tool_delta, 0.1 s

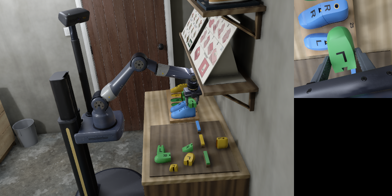R 208 867 1568, -4 98 20, 99 1 14, 57. Base. Camera 1005, -5 45 89, 99 10 0

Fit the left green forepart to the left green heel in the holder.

R525497504504500482490 B500500500
